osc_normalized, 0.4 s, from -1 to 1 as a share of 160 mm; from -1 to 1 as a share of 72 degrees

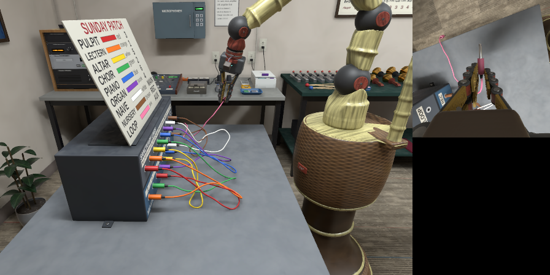R 505 -174 183, 9 -26 -96, -82 53 -21, 12. Base. Camera 897 823 494, -27 -87 -42, -95 30 -1

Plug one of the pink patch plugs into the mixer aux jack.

[0.091, 0.136, 0.048, -0.019, -0.076, 0.420, 0.99, 0.000, 0.000, 0.000]
